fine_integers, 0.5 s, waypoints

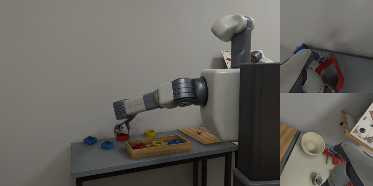R 556 -285 1141, 0 0 -100, 100 0 0, 96, tips 15 -12 123, 21 106 124, 4 106 125, -13 107 122, -28 104 102. L 651 490 839, 0 0 -100, -45 -89 0, 77, tips 15 -4 125, 24 -99 127, 6 -94 125, -10 -40 60, -21 -40 54. Base. Camera -766 446 1281, 99 -5 -11, -6 -100 -3
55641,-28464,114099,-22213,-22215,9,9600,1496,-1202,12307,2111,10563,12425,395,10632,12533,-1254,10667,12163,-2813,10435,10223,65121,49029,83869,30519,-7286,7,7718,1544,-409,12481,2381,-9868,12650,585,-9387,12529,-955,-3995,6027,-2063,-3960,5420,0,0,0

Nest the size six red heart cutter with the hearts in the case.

55605,-28482,114123,-22214,-22216,2,9600,1492,-1200,12307,2112,10562,12425,393,10631,12533,-1256,10666,12164,-2815,10434,10224,62837,48093,89942,28915,-12209,0,6263,1545,-1091,12528,2397,-9948,12606,589,-8741,12524,-1046,-4083,5647,-2100,-4059,5185,-2,8,-1
